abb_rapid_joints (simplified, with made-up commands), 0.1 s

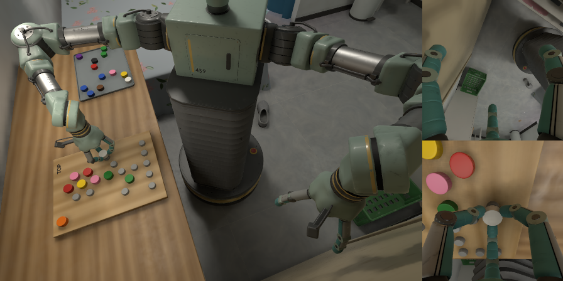R joints 100 71 -113 122 -122 91 20, 381 -363 835, 0 0 -100, -100 -6 0, 26, tips 0 -21 146, 18 10 145, -18 10 146. L joints 117 52 -103 93 -114 121 -91, 496 329 1042, 0 0 -100, 0 -100 0, 142, tips 0 82 147, 71 -41 147, -71 -41 147. Torso joints 302. Base. Camera 683 151 1574, -50 -15 -85, -23 97 -4
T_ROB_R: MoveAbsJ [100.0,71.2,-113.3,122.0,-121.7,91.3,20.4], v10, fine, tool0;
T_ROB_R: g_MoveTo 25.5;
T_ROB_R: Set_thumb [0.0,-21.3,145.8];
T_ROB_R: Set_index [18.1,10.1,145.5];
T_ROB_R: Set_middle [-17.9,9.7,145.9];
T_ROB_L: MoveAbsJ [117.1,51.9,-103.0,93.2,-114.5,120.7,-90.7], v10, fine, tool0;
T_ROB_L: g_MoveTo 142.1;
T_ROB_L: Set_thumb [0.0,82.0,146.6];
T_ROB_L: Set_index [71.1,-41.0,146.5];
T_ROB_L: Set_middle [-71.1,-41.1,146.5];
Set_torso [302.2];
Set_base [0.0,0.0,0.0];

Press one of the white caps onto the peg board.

T_ROB_R: MoveAbsJ [97.4,70.9,-113.7,121.5,-122.8,88.6,21.8], v150, fine, tool0;
T_ROB_R: g_MoveTo 10.8;
T_ROB_R: Set_thumb [0.0,-12.1,142.4];
T_ROB_R: Set_index [7.2,3.3,139.9];
T_ROB_R: Set_middle [-6.6,2.8,140.7];
